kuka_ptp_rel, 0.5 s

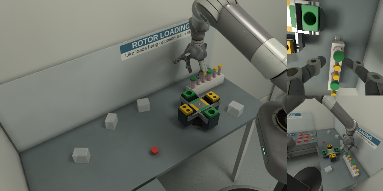R joints 28 55 -44 92 30 61 -60, 381 -515 172, 2 -1 -100, 69 -72 2, 40, tips 0 -34 176, 30 124 158, 0 30 178, -30 124 157. Torso joints 857. Base. Camera 412 621 980, 17 -74 -65, -98 -17 -6

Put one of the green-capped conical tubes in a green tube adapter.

PTP_REL {A1 0.79, A2 2.31, A3 -1.10, A4 -4.06, A5 -0.28, A6 3.26, A7 1.03}
GRIP(42.6)
